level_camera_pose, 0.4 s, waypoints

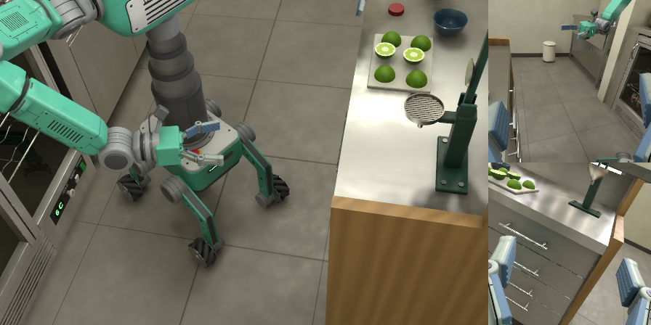R -137 932 805, 99 10 10, 12 -12 -99, 97. L 150 899 1230, -56 7 -83, -80 -33 51, 116. Base. Camera 1898, -7 78 62, 100 9 0
R466733451599510510512488401097 L537725558444507417420467551116 B500500500

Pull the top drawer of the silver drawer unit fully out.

R485745460593521529535461415036 L538725558444507417420467551116
